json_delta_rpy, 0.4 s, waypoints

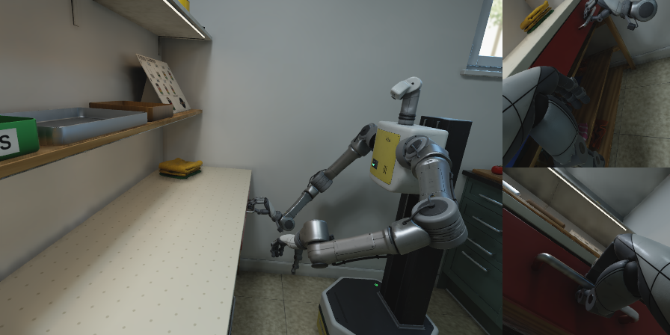R 703 -175 716, 100 -3 -6, 6 -1 100, 0, tips 18 45 133, 19 55 134, 7 51 133, -11 53 129. L 555 303 705, 8 -11 -99, -54 83 -14, 78, tips 11 -4 134, 25 -98 135, 7 -98 135, -11 -99 131. Base. Camera 722 1230 1313, -1 -97 -26, -100 -1 7

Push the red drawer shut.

{"right": {"position": {"x": 9.9, "y": 0.0, "z": 0.1}, "rotation": {"roll": 0.0, "pitch": 0.1, "yaw": -0.1}, "thumb": {"thumb_x": 3.0, "thumb_y": 29.1, "thumb_z": -15.0}, "index": {"index_x": 1.6, "index_y": -14.3, "index_z": -7.3}, "middle": {"middle_x": -1.0, "middle_y": -5.8, "middle_z": -3.8}, "ring": {"ring_x": 0.0, "ring_y": -0.3, "ring_z": -0.3}}, "left": {"position": {"x": 0.0, "y": -0.1, "z": 0.0}, "grip": 0.76, "thumb": {"thumb_x": 0.4, "thumb_y": 0.3, "thumb_z": 0.0}, "index": {"index_x": 0.0, "index_y": -0.2, "index_z": 0.0}, "middle": {"middle_x": 0.0, "middle_y": -0.1, "middle_z": 0.0}, "ring": {"ring_x": 0.0, "ring_y": -0.1, "ring_z": 0.0}}}
